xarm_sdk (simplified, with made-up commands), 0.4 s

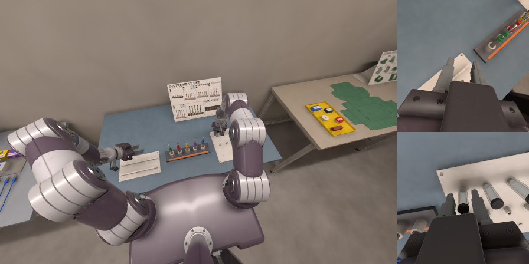R 496 -277 49, 0 0 -100, 0 -100 0, 34. L 421 248 179, 43 -52 -74, -76 -65 1, 34. Base. Camera 11 -15 890, 53 -12 -84, -23 -97 0
right.set_servo_cartesian([496.0, -277.1, 48.8, 179.9, 0.1, 0.2])
right.set_gripper_position(304)
left.set_servo_cartesian([421.0, 248.2, 179.1, 179.3, -42.3, -49.2])
left.set_gripper_position(309)
base.move(0.0, 0.0, 0.0)

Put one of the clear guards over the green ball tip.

right.set_servo_cartesian([496.9, -277.0, 48.7, 179.9, 0.2, 0.2])
right.set_gripper_position(0)
base.move(0.1, -0.1, 0.0)
